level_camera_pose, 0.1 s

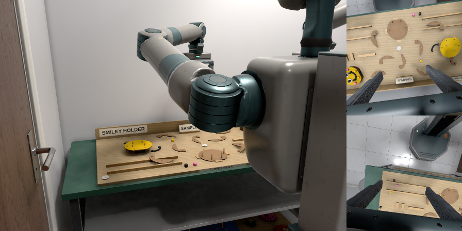R 519 239 1103, 0 100 0, -96 0 -28, 128. L 99 246 1286, 0 100 0, -96 0 -28, 128. Base. Camera 1334, 0 28 96, 100 1 0
R630560526500600500404500472128 L525562572500600500404500472128 B500500500

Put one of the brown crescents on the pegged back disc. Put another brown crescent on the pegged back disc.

R629560526500600500404500472128 L524562571500600500404500472128 B520454516
